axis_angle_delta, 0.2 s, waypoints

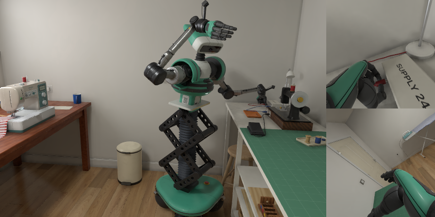R 425 -421 621, 94 27 -20, 26 -96 -9, 96, tips 15 -12 123, 21 106 124, 4 106 125, -13 107 122, -28 104 102. L 298 821 14, 30 20 -93, 53 -85 -1, 2, tips 17 -34 106, 19 -56 108, 7 -45 62, -10 -43 56, -22 -42 51. Base. Camera 885 -1580 555, -57 78 -25, 81 59 1

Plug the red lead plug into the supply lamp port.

right position: 0.1 0.0 0.0
left position: 0.8 0.1 0.0; rotation: 0.53 -0.50 -0.69 0.1; gripper: 0.0; thumb: 0.4 -1.9 -1.1; index: 0.4 1.8 -1.2; middle: 0.0 0.0 0.0; ring: 0.0 0.0 0.0; little: 0.1 0.1 0.1
base: 0.0 0.0 0.0
